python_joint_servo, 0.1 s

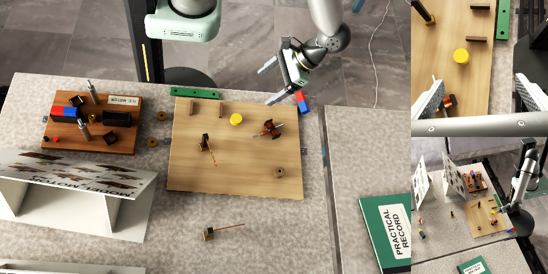R joints 45 29 3 110 -32 66 -32, 274 -352 110, -55 -12 -83, -17 98 -3, 96. Torso joints 487. Base. Camera 81 -922 923, 3 44 -90, 100 6 6
arm.servo_j([0.778, 0.505, 0.049, 1.923, -0.552, 1.154, -0.554])
arm.gripper.move(0.096)
torso.move(0.487)
base.move(0.000, 0.000, 0.000)

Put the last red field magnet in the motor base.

arm.servo_j([0.684, 0.621, 0.069, 1.758, -0.531, 1.286, -0.516])
